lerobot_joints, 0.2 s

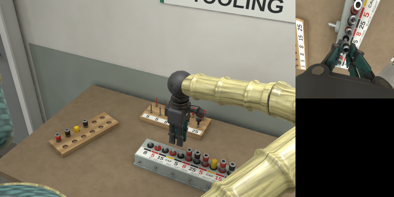R joints 137 62 39 115 -74 -74 -17, 641 -387 144, 0 1 -100, -85 52 1, 20. Torso joints 624. Base. Camera -269 -241 942, 83 -4 -56, -5 -100 -2
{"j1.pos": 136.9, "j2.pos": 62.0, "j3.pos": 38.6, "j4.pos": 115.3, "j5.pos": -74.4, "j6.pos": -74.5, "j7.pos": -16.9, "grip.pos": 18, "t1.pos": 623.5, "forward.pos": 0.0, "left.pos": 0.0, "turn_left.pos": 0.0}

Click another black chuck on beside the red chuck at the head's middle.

{"j1.pos": 136.5, "j2.pos": 62.1, "j3.pos": 38.0, "j4.pos": 115.5, "j5.pos": -75.2, "j6.pos": -73.9, "j7.pos": -17.1, "grip.pos": 0, "t1.pos": 623.6, "forward.pos": 0.0, "left.pos": 0.0, "turn_left.pos": 0.0}
